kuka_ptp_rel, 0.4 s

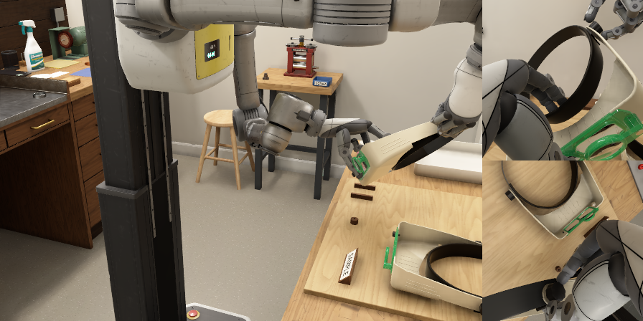R joints 86 36 -75 83 113 -89 141, 627 -3 1145, -37 68 -63, -6 -70 -72, 13, tips 15 30 134, 17 70 135, 7 47 75, -11 44 67. L joints 3 9 -57 116 -56 -76 101, 499 19 1023, 63 -29 -72, -72 -57 -39, 66, tips 12 -8 134, 26 -89 135, 7 -92 135, -11 -47 60. Torso joints 881. Base. Camera 571 -1009 1466, -33 85 -40, 93 36 0

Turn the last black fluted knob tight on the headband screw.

R: PTP_REL {A1 -6.28, A2 10.43, A3 -1.67, A4 23.79, A5 -33.07, A6 23.08, A7 -21.12}
R: GRIP(15.3)
R: SET_thumb({thumb_x 0.0, thumb_y -1.4, thumb_z 0.0})
R: SET_index({index_x 0.2, index_y 1.0, index_z 0.0})
R: SET_middle({middle_x 0.6, middle_y 0.1, middle_z 2.7})
R: SET_ring({ring_x 0.0, ring_y -0.5, ring_z 3.0})
L: PTP_REL {A1 -0.03, A2 0.08, A3 0.03, A4 -0.26, A5 -0.02, A6 0.20, A7 0.28}
L: GRIP(51.5)
L: SET_thumb({thumb_x 1.0, thumb_y 0.0, thumb_z 0.0})
SET_torso({t1 1.6})
